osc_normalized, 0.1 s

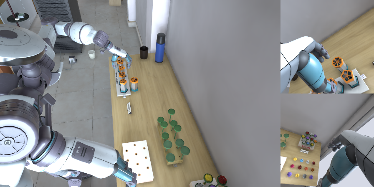R 406 -500 1447, 0 0 -100, 96 -27 0, 119, tips 21 -14 152, 30 130 154, 6 130 155. L 501 413 1080, 2 -1 -100, -100 -1 -2, 80, tips 22 -7 153, 34 -107 155, 9 -107 155. Base. Camera 473 -688 1931, 10 68 -72, 99 -15 0

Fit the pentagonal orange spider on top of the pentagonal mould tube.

[0.000, 0.000, 0.000, 0.000, 0.000, 0.000, -1.00, 0.000, 0.000, 0.000, 0.000, 0.000, 0.000, 0.000, 0.000, 0.000, -0.002, 0.004, 0.002, 0.000, 0.000, 0.000, -0.33, 0.000, 0.000, 0.000, 0.000, 0.000, 0.000, 0.000, 0.000, 0.000, 0.000, 0.000, 0.000]
